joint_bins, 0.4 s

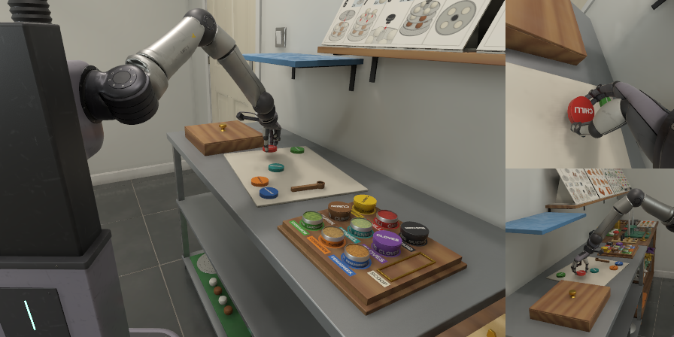R joints 128 22 -37 91 -80 22 79, 486 -481 48, 0 0 -100, 90 -43 0, 46, tips 13 10 105, 20 70 105, 5 69 105, -9 34 50. Torso joints 709. Base. Camera -619 -427 416, 92 1 -38, 1 -100 0

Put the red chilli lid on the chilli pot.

152 145 87 154 138 149 98 101 128 124 129 128 130 127 128 130 128 128 129 127 128 128 128 128
